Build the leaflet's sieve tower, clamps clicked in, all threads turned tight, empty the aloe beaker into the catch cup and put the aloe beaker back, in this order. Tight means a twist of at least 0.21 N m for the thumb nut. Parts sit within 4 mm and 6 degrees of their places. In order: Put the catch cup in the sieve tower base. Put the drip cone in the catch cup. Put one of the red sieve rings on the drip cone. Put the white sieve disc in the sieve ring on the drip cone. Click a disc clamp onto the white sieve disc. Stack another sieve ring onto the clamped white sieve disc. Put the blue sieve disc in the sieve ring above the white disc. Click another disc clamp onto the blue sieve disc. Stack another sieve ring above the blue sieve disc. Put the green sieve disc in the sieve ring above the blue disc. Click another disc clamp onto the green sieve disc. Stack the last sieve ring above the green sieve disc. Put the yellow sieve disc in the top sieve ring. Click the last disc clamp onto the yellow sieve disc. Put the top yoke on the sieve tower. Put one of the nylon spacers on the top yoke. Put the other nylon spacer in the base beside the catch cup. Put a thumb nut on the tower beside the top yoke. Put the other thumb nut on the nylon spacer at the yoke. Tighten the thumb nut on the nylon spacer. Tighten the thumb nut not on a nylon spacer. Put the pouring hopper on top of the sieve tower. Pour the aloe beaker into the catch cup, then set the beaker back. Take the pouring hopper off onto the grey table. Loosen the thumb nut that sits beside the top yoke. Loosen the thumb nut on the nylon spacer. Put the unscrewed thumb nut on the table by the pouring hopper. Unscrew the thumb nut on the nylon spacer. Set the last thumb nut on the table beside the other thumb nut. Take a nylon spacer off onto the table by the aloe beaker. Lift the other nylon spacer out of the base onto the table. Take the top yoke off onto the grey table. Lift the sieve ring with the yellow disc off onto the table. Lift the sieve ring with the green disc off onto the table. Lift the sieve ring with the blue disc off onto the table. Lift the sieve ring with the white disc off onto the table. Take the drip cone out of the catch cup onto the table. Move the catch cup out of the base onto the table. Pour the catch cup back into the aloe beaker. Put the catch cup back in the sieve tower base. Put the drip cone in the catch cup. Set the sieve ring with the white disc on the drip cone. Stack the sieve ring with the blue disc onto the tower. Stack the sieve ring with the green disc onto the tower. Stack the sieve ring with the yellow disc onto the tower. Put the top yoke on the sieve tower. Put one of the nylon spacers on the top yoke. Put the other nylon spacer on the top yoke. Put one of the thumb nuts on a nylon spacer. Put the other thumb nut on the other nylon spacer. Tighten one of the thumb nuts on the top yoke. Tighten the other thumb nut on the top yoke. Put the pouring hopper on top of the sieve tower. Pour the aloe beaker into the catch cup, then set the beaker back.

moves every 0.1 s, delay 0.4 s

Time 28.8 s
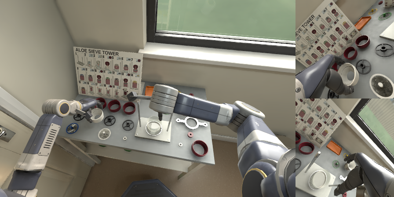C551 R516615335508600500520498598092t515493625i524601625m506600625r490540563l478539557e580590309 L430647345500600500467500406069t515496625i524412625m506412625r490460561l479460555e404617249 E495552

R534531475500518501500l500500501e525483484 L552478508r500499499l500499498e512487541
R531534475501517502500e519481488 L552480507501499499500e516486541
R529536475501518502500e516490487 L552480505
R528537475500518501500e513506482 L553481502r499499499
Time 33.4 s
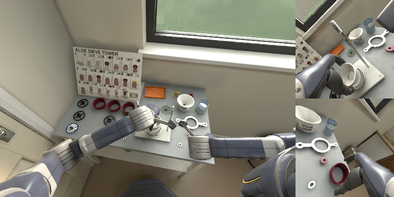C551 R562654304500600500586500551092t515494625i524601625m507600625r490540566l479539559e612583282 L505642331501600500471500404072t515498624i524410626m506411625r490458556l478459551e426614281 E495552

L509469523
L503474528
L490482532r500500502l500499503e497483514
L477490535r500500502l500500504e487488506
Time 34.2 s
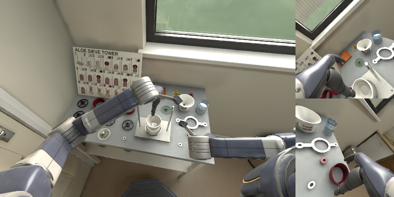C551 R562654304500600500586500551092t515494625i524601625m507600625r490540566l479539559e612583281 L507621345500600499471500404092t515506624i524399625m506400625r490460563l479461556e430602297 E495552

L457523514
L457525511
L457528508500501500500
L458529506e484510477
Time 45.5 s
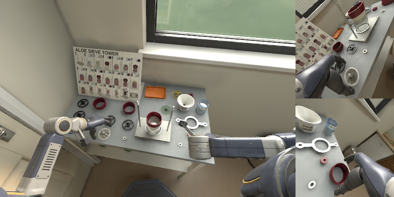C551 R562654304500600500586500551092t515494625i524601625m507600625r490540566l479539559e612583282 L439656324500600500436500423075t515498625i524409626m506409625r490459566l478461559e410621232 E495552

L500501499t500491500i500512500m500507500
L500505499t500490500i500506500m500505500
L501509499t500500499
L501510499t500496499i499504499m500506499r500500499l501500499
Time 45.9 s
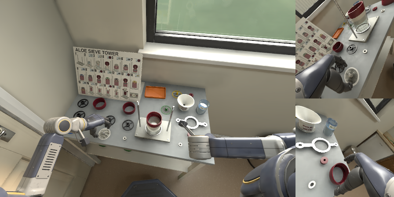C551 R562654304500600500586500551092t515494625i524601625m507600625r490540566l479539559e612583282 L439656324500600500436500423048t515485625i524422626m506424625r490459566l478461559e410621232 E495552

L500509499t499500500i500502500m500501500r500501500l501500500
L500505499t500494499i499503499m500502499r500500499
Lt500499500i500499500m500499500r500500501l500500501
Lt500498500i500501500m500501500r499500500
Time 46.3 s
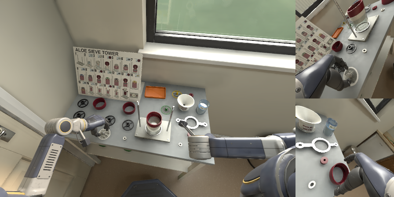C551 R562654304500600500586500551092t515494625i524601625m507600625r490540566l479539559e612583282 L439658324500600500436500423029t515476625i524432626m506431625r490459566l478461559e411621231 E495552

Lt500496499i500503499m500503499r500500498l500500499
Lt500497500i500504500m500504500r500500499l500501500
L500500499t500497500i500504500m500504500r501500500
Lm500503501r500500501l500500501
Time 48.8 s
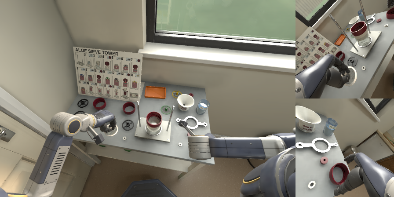C551 R562654304500600500586500551092t515494625i524601625m507600625r490540566l479539559e612583282 L456640321500600500445500416003t516464624i524447625m506446625r490460559l479460554e415623236 E495552

L529485495500496500500
L529486496500496499500
L530487496500497500500r500498499
L532489498500497500500
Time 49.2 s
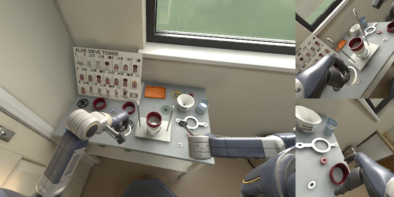C551 R562654304500600500586500551092t515494625i524601625m507600625r490540566l479539559e612583282 L473630317500600499453500412003t516464624i524447625m506446625r490459557l478459552e419625247 E495552

L534490501501496500500
L536494507501495500500e519485541
L535498515500495499500
L526504525500495499500
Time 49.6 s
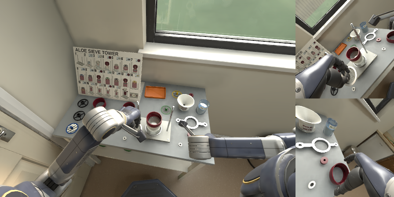C551 R562654304500600500586500551092t515494625i524601625m507600625r490540566l479539559e612583282 L485624315500600499458499409003t516464624i524447625m506446625r490458556l478458551e421622263 E495552

L517509530500495499500
L509509526
L503506517501498500500
L500503508
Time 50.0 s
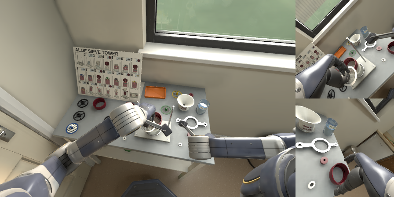C551 R562654304500600500586500551092t515494625i524601625m507600625r490540566l479539559e612583282 L500621319500600500465500406003t516464624i524447625m506446625r490457556l478458551e429616281 E495552

hold
hold
hold
hold
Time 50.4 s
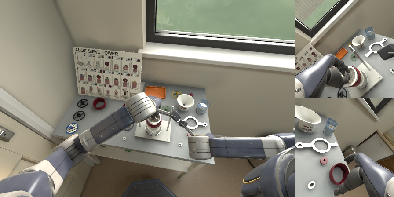C551 R562654304500600500586500551092t515494625i524601625m507600625r490540566l479539559e612583281 L506625330500600499470500405003t516464624i524447625m506446625r490457556l478458551e433613285 E495552

L499503498502500499500
L499506497504500499500
L499509497
L499511498502500500500
L499513499
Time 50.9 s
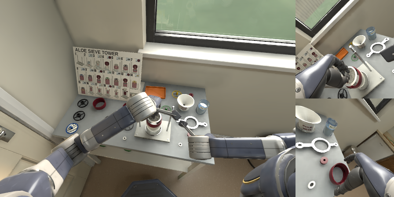C551 R562654304500600500586500551092t515494625i524601625m507600625r490540566l479539559e612583282 L506625331500600500470500404003t516464624i524447625m506446625r490457556l478458551e433613285 E495552

L499512500500500500500t501490497i498507497e496502495
L499511500
L499508501
L499505500
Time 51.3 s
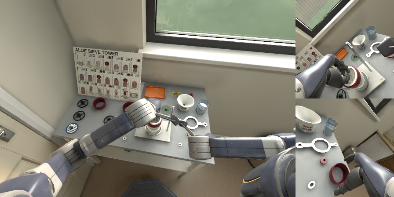C551 R562654304500600500586500551092t515494625i524601625m507600625r490540566l479539559e612583282 L506629331501600504470504405003t516464624i524447625m506446625r490457556l478458551e432616281 E495552

L499501499
hold
hold
Lt501492498i498504499m500503499
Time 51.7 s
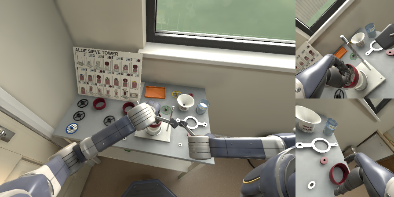C551 R562654304500600500586500551092t515494625i524601625m507600625r490540566l479539559e612583282 L506634331501600504470504405002t515464624i524447625m506446625r490457556l478458551e430617279 E495552

L499500499t500497499i499501499m500501499
L499498499t500501500i500499500m500499500
L499495499t500502500i501498500m500498500
L500485500t500503500i500497500m500497500
L499476501t500504500i500496500m500496500
L494475509t500506500i500491500m500491500r500502503l501502502
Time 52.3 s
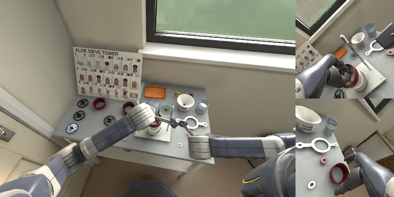C551 R562654304500600500586500551092t515494625i524601625m507600625r490540566l479539559e612583282 L506634331501600504470504405004t515465624i524446625m506446625r490457556l478458551e430617279 E495552

L489479520t500504500m500493500r500501503l500501503
L483487533500499500500t500501500i500495500r500502506l501502506
L476495540499498500500r500501503l500501503e489489510
L468501537499497500500r500503504l501502503e484493503
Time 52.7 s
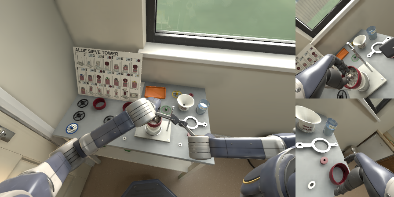C551 R562654304500600500586500551092t515494625i524601625m507600625r490540566l479539559e612583282 L505627332501600504470504405011t515469624i524443625m506442625r490457556l478458551e431615282 E495552

L461506529500497500500r500502503l501501503e481499493
L456512516500497500500r500501503e480508482
L453516505500497500500e480513473
L454521497500497500500r500499501e483516466
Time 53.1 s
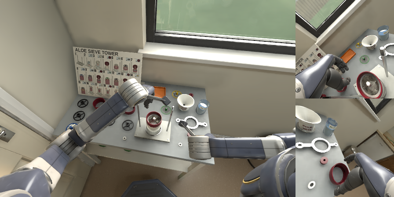C551 R562654304500600500586500551092t515494625i524601625m507600625r490540566l479539559e612583281 L497623347500600503472503404020t515471624i524436625m506436625r490459561l478460556e429610288 E495552

L456525494499498500500r500499501l500500501e488518463
L458529492499498500500r500499501e493518461
L460530491499497500500r500500501e498517460
L461531490500497500500e503516460
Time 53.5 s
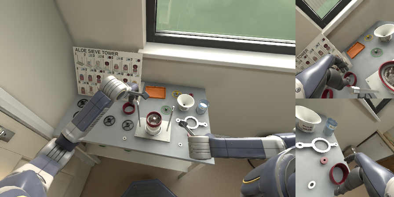C551 R562654304500600500586500551092t515494625i524601625m507600625r490540566l479539559e612583281 L478628353500600503477503403020t515471624i524436625m506436625r490460565l479461559e420613281 E495552

L462532489500497500500e507514462
L464530489499497500500
L467528490499498501500
L475521493
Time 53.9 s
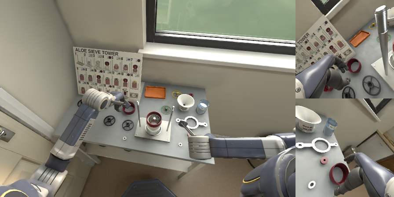C551 R562654304500600500586500551092t515494625i524601625m507600625r490540566l479539559e612583281 L460641350501600501480501402020t515471624i524436625m506436625r490460566l479461560e417620264 E495552

L484513495500499500500
L492506497
hold
hold
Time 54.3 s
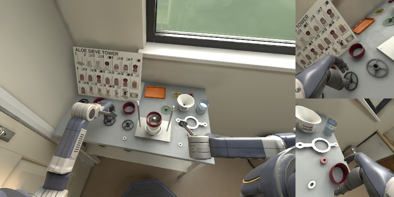C551 R562654304500600500586500551092t515494625i524601625m507600625r490540566l479539559e612583282 L445654345500600500484500401020t515471624i524436625m506436625r490460566l479461560e422626249 E495552

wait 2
L500505499t500506500i499494500m500494500
L500511499500500501500
L500512498
L500510499i500498500
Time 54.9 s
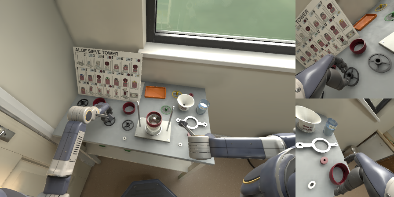C551 R562654304500600500586500551092t515494625i524601625m507600625r490540566l479539559e612583282 L442657345501600500485500401020t515471624i524436625m506436625r490460566l479461560e424627245 E495552

hold
L500501499
hold
hold
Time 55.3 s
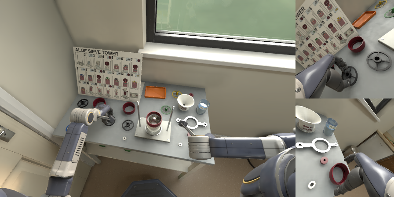C551 R562654304500600500586500551092t515494625i524601625m507600625r490540566l479539559e612583282 L442661344500600500484500401031t515476624i523430625m506430625r490460566l479461560e426627244 E495552

Lt500496500i500504500m500504500
L499500499t500489500i500512500m500512500
Lt500489500i500511500m500511500
L500500499t500496499i500502499m500501499
Lt501493498i499501498m500500498r500500498l500499498
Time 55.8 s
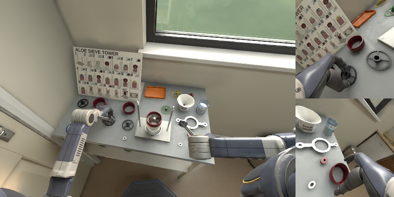C551 R562654304500600500586500551092t515494625i524601625m507600625r490540566l479539559e612583282 L442662345500600500484500401031t515476624i524430625m506430625r490460566l479461560e426627244 E495552

Lt501490497i499503498m500502498r500500497l501500497
Lt501492498
Li499506499m500504499r500500497l501499497
L499498499t501492498i499507499m500504499r500500497l501500497
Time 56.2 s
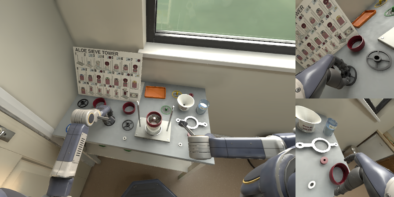C551 R562654304500600500586500551092t515494625i524601625m507600625r490540566l479539559e612583282 L442662345500600500485500401017t515469624i524437625m506438625r490460566l479461560e426628244 E495552

L500494499
L504484501m500504499r500500497l500500498
L510474503
L521468506r500499497l500499498
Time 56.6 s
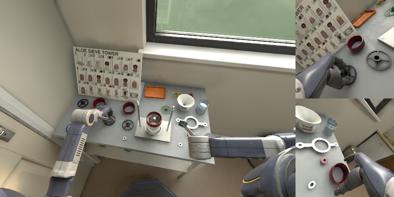C551 R562654304500600500586500551092t515494625i524601625m507600625r490540566l479539559e612583282 L442662345500600500485500401015t515467624i523437625m506438624r490460562l479461556e426628244 E495552

L531464509
L537464511500501500500e482484542
L540467511500502500500r499499499l500499499
L541468510500503500500
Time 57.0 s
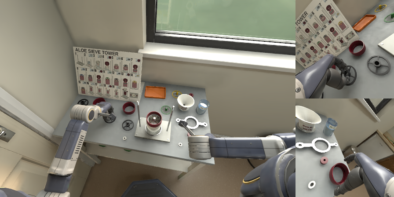C551 R562654304500600500586500551092t515494625i524601625m507600625r490540566l479539559e612583282 L445654346500600500485500401014t515468624i523438626m506439625r491460559l479460554e424627247 E495552

L542468509500503499500
L543470505500503499500r500499499l500499499
L545472501500503500500
L546475495500503500500e516481534
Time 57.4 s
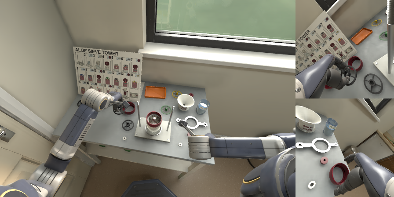C551 R562654304500600500586500551092t515494625i524601625m507600625r490540566l479539559e612583282 L462639351499600500483500402014t515468624i523438626m506439625r490459557l479459552e417620263 E495552

L545479488500503500500e518485527
L542488477500503500500e519494515
L538497467500503499500e517502505
L530505461500503499500e513508496
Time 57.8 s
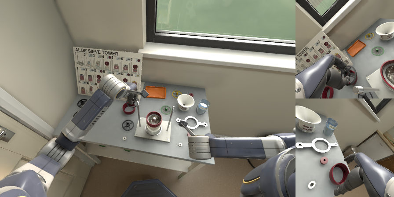C551 R562654304500600500586500551092t515494625i524601625m507600625r490540566l479539559e612583281 L481626353499600500478500402014t515468624i523438626m506439625r490458556l478458551e421612281 E495552

L523509461500503500500e510510491
L516509469500503500500e507508492
L509506480
L504503490
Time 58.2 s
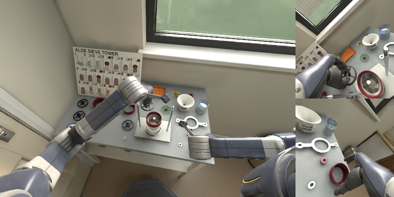C551 R562654304500600500586500551092t515494625i524601625m507600625r490540566l479539559e612583281 L499623342500600500474500404014t515468624i523438626m506439625r490458556l478458551e428609289 E495552

hold
hold
hold
hold
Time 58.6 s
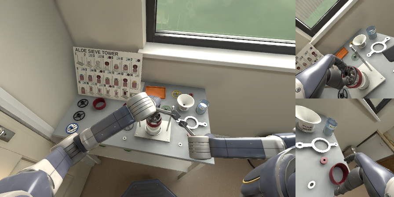C551 R562654304500600500586500551092t515494625i524601625m507600625r490540566l479539559e612583282 L506626331500600500471500404014t515468624i523438626m506439625r490458556l478458551e432613286 E495552

R500506500 L499502499
R500512501 L498505498m500504498r500499499
R500513500 L498509498
R500511500 L499511498
R500506500 L500512499
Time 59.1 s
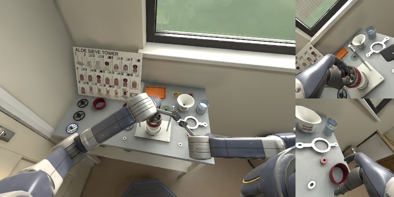C551 R562654304500600500586500551092t515494625i524601625m507600625r490540566l479539559e612583282 L506626331500600500471500404014t515468624i523438626m506439625r490458556l478458551e432613286 E495552

L499510500
L499509499
L499508499
L499508499
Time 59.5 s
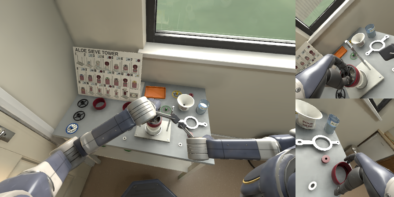C551 R562660305500600500586500551092t515494625i524601625m507600625r490540566l479539559e611585281 L506631330500600500471499404014t515468624i523438626m506439624r490457556l478458551e432615283 E495552

L499510499
L499514499
L499519498
L498521498
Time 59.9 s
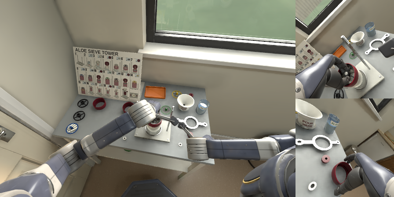C551 R562660305500600500586500551092t515494625i524601625m507600625r490540566l479539559e611585281 L506634331500600500471500404014t515468624i523438625m507440624r490457556l478458551e431616281 E495552

L498523498
hold
hold
L498516497
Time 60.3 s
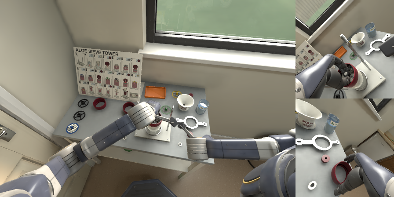C551 R562660306500600500586500551092t515494625i524601625m507600625r490540566l479539559e611585283 L506635332501600504471504404014t515469624i523439625m506441623r490457556l478458551e431617280 E495552

L498510497
L499505498e500496507
L499500498
L499500497
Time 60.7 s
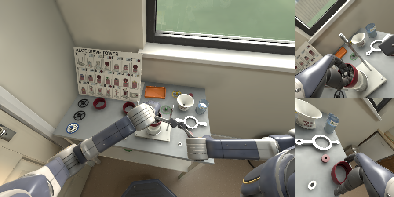C551 R562660306500600500586500551092t515494625i524601625m507600625r490540566l479539559e611586283 L506635333501600505471505405014t515469624i523439625m506441623r490457556l478458551e430618279 E495552

hold
L499501497
hold
hold
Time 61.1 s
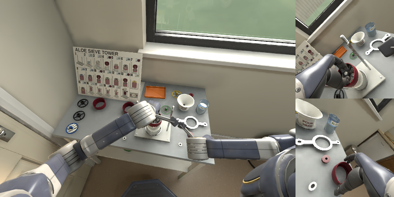C551 R562660305500600500586500551092t515494625i524601625m507600625r490540566l479539559e611585281 L506634331500600501471501404014t515468624i523438626m507440624r490457556l478458551e431616281 E495552

L499500498501500499500
L499497498504500498500
L499496498505500499500
hold
hold
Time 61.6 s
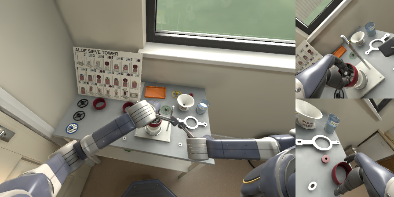C551 R562659305500600500586500551092t515494625i524601625m507600625r490540566l479539559e611585281 L506634331500600501471500404014t515468624i523438626m507440624r490457556l478458551e431616281 E495552

hold
hold
R499500499t500503500i500494500m500495500 L499501499t500494498i500503499m500503499
R499501499t500510500i500487500m500488500 L499502499t500498500i500501500m500501500
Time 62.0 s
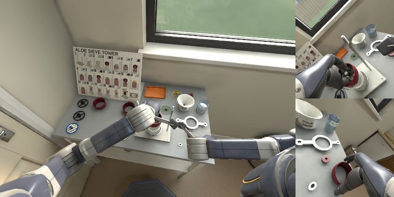C551 R562659305500600500586500551092t515494625i524601625m507600625r490540566l479539559e611585281 L505633331501600506471506405014t515468624i524438626m506439624r490457556l478458551e430617279 E495552

Rt500510500i500488500m500488500 Lt500501500i500499500m500499500
Rt500509499i500495500m500495500 Lt500502500i500498500m500498500
Rt500502499i500497500m500497500 L499497499t500502500i500497500m500497500
R499499499t500501500 L499492499
R499497499t500505501i500495500m500495500r500500498l500500498 L500481498500499499500
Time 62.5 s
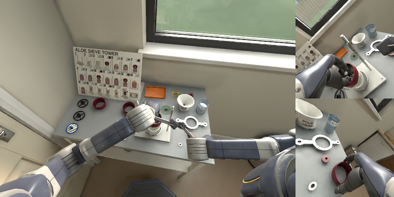C551 R562660305500600500586500551077t515500625i524591625m506593625r490540566l479539559e611585281 L505634331501600506471506405015t515469624i524438626m507439625r490457556l478458551e430617278 E495552

R499494499t500511501i499494500m500494499r500500497l501500497 L499469498500498500500t500501500m500499500r500500503l500502504
R498487500500499500500m500496499 L494460495499495500500t500501500m500499500r500501503l500501503
R496478501500496500500t501512500i499493500m500494499r500500497l501501497e503489505 L489457490499492500500r500502507l501502506e508482524
R492465502501492500500t501512500r500500497e503483509 L482468483499492500500t500501500r500501503l500501503
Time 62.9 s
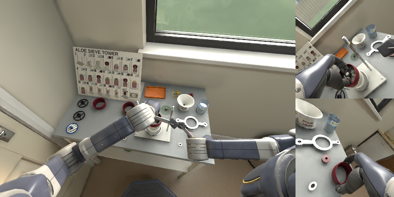C551 R562660305500600500586500551072t515502624i524588625m506589625r490540566l479539559e611585281 L505631331501600506471506404020t515471624i524435626m507436625r490457556l478458551e430617279 E495552

R487455503501489500500l500500498e502481512 L474484477499493500500m500499500l500500503
R484450503500488500500r500500497l500500498e500481513 L465502472499492500500m500499501r500500502l500500502
R484449504500487500500e499477515 L461514471499491500500
R484449504500487500500r500501497l500501498e496466522 L460519476499491500500
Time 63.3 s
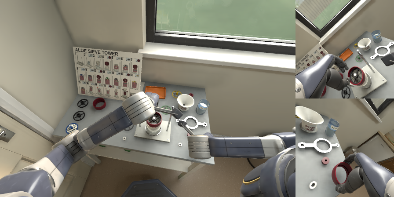C551 R561653305500600500584500554069t515503625i524587625m506588625r490540562l479539556e612583282 L502615328501600505479505402022t515471624i524434626m507435625r490459561l479460555e433611288 E495552

R484450505500487500500e491451527 L461520484499492501500r500500502l501500501
R483454505500488500500e488441527 L464518492499493501500
R481457505500488500500t500512500r500501498l500501499e486438519 L467516498499494501500r500500502l500500501
R477459505500488500500e483447515 L470514501500494500500e493508460
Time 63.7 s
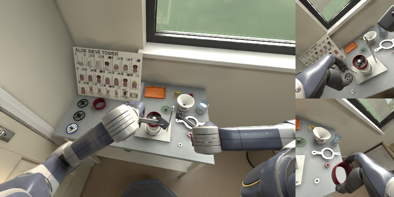C551 R555631308499600500572500569069t515503625i524587625m506588625r490540559l479540553e612574288 L488616317501600504492504400023t515472624i524434626m507434625r490459563l478461558e428616280 E495552

R472461506500488500500e481466515 L470513504500494500500r500501501
R464465507500488500500r499502499l500501499e475480522 L468513507500494500500
R458471509499487500500e468487526 L466515510499493500500
R452482510499487500500e461485527 L461517513499492500500
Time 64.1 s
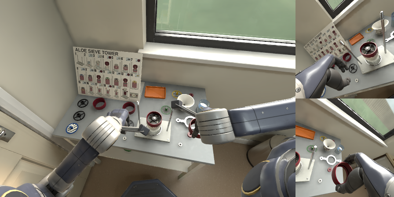C551 R547611310500600501558500581069t515503624i524587625m506588625r490541557l478541552e607550298 L473624314500600503502503400023t515472624i524434626m507434626r490459565l479461559e422624258 E495552

R449493511500487501500e458481523 L456518515499492501500
R451505513500487501500e459482517 L452518515499491500500
R456516516500488500500e465494516 L451518514500490500500
R468530519501488500500e477511514 L451519512500490500500
